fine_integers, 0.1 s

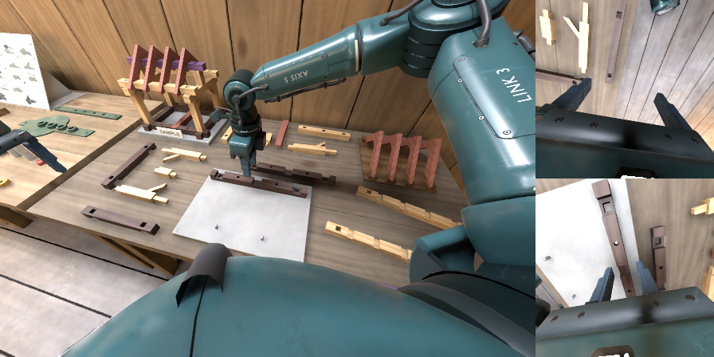R 469 -66 89, 1 0 -100, 87 -49 1, 40. L 421 361 183, 0 -1 -100, -87 50 0, 110. Base. Head -15 48. Camera 105 -20 442, 65 -17 -74, -26 -97 0
46932,-6554,8876,27079,15818,187,3956,42147,36138,18264,15775,-27160,94,11000,0,0,0,-2630,8384

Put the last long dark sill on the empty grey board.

47895,-9869,10234,27116,15749,82,4268,42140,36119,18274,15776,-27160,86,11000,0,-1,0,-2615,8368
